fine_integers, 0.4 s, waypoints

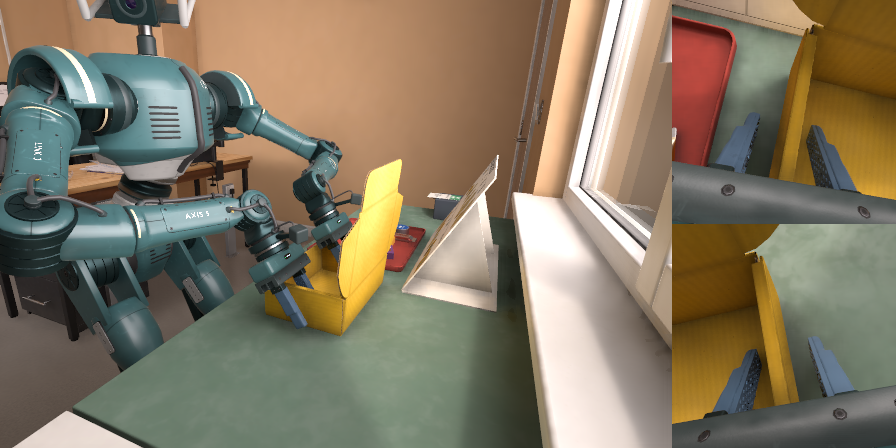R 488 -117 26, 56 0 -83, 0 -100 -1, 48. L 485 114 27, 57 0 -82, 0 -100 0, 48. Base. Camera 765 -640 380, -38 87 -30, 91 41 3
48802,-11742,2602,-29987,78,-9168,4801,48523,11376,2687,29927,-11,9403,4801,0,0,0

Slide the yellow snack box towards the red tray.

47889,-12151,5602,-29867,-36,-9287,4801,47201,11879,5687,29888,62,9582,4801,3,-11,0
